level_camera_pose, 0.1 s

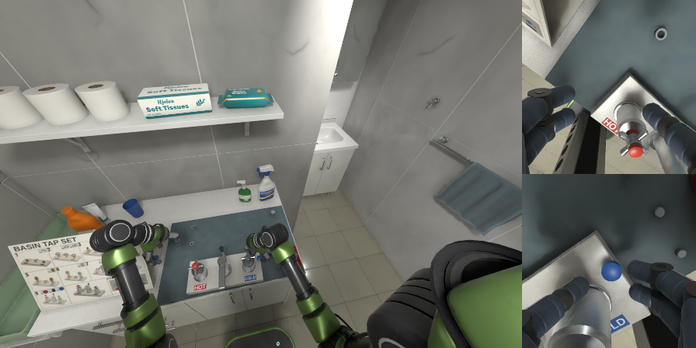R -13 801 314, 3 100 -1, 95 -3 -32, 34, tips 0 -26 145, 12 24 146, -12 25 146. L -362 679 280, -1 100 -1, 69 1 72, 60, tips 0 39 146, 12 -38 147, -12 -37 147. Base. Camera 1792, 0 69 73, 100 0 0
R497700329503600499595497468034t500500500i500500500m500500500 L410670320499600499569501572060t500500500i500500500m500500500 B500500500

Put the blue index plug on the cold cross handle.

R497704329503600499595497468027t500504500i500496500m500496500 L410670320500600499569501572060
